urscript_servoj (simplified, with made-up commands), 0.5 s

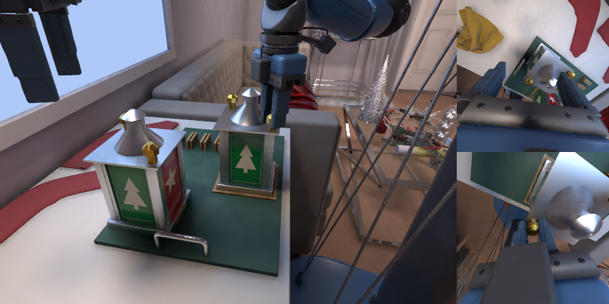R joints -33 -9 116 0 -106 11, 327 -57 976, 0 0 -100, 37 -93 0, 25. L joints -14 37 73 1 -108 -155, 630 73 1096, 3 -2 -100, 18 -98 3, 94. Torso joints 845. Base. Camera 439 402 1179, -5 -86 -51, -100 6 0
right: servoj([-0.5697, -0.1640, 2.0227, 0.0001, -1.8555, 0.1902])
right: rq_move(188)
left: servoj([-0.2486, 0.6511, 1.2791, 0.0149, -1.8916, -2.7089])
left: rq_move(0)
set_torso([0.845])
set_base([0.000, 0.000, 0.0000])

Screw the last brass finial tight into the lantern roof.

right: servoj([-0.5670, -0.1643, 2.0243, -0.0019, -1.8582, 1.2542])
right: rq_move(213)
left: servoj([-0.2498, 0.6514, 1.2785, 0.0143, -1.8912, -2.7079])
set_base([0.000, 0.000, 0.0001])
